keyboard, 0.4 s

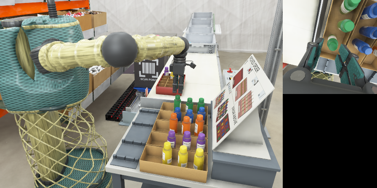R 188 468 1108, 0 100 1, -26 1 -96, 42. Base. Camera 631, -1 41 91, 100 2 0

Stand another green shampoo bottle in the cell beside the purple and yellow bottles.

> f4 s7
